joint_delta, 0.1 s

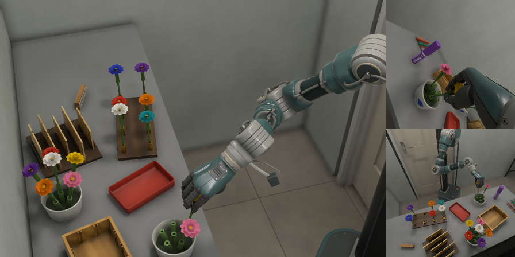R joints -6 41 16 122 11 -73 17, 481 -443 160, 20 -39 -90, 93 -22 30, 7, tips 15 34 125, 21 56 125, 4 58 125, -13 51 122, -28 53 109. Torso joints 724. Base. Camera 1273 -33 1318, -63 -33 -71, -46 89 0

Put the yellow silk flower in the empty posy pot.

R495499488491481515514498t500501500i500499500m500499501r500500500l500500500 B500500500
